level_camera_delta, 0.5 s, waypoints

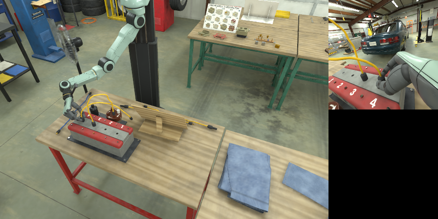R -569 1033 1057, 70 65 -31, -30 -12 -95, 7, tips 24 39 148, 23 75 150, 9 55 75, -14 52 67. Base. Camera 1186, -1 67 74, 100 2 0

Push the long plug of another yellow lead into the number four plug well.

R501523499501500500493t500533487i505466484m500500500r500500500
